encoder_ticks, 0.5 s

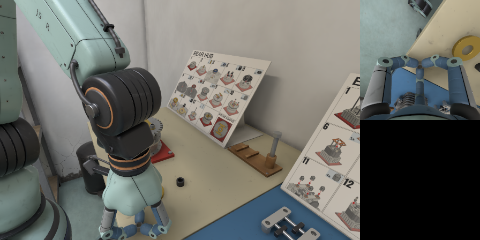R joints 55 -4 133 15 44 -69, 173 -248 14, 0 1 -100, 100 7 0, 9, tips 0 -12 132, 11 6 132, -11 6 132. Torso joints 126. Base. Camera 108 -483 345, 49 76 -42, 84 -54 1
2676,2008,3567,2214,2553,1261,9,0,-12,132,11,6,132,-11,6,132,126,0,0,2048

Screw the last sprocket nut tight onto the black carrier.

2496,1988,3456,2160,2651,1003,0,0,-9,129,5,4,129,-7,4,128,126,0,0,2048
